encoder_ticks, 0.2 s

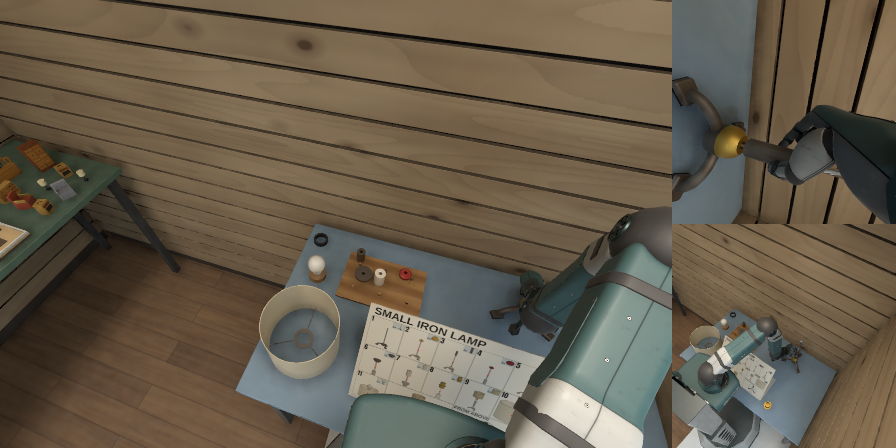R joints 21 58 116 -53 -62, 587 -224 887, 33 -69 -64, 91 41 2, 11, tips 15 29 124, 15 66 125, 7 45 63. Torso joints 742. Base. Camera 13 197 1693, 60 20 -78, 32 -95 0
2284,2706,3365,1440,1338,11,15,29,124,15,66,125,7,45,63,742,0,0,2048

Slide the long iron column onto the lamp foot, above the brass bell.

2284,2725,3353,1432,1338,0,15,48,117,18,46,119,7,45,63,742,0,0,2048
